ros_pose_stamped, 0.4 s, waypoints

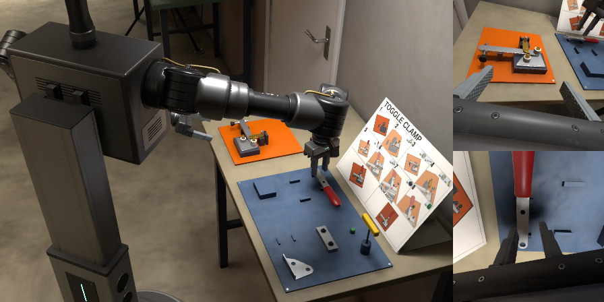R 462 -531 927, 0 -1 -100, -81 58 0, 34. L 489 -107 965, 42 -81 -41, -89 -46 0, 110. Camera -900 -823 2086, 71 33 -62, 41 -91 -2
right_pose: {position: {x: 0.4616, y: -0.5314, z: 0.9275}, orientation: {x: 0.458, y: -0.889, z: 0.004, w: 0.003}}
right_gripper: {position: 0.0343}
left_pose: {position: {x: 0.4888, y: -0.1074, z: 0.9649}, orientation: {x: 0.718, y: -0.434, z: 0.465, w: 0.283}}
left_gripper: {position: 0.1100}

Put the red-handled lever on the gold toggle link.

right_pose: {position: {x: 0.4549, y: -0.5484, z: 0.9167}, orientation: {x: 0.337, y: -0.941, z: 0.003, w: -0.001}}
left_pose: {position: {x: 0.4887, y: -0.1074, z: 0.9650}, orientation: {x: 0.718, y: -0.434, z: 0.465, w: 0.283}}
